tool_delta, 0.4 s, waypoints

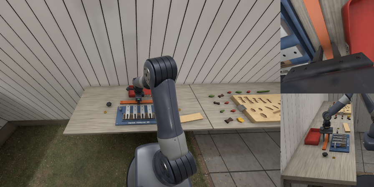R -14 659 491, 0 100 0, -4 0 100, 30. Base. Camera 673, 0 75 66, 100 0 0

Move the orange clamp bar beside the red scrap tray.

R500499503500500500514 B500500500
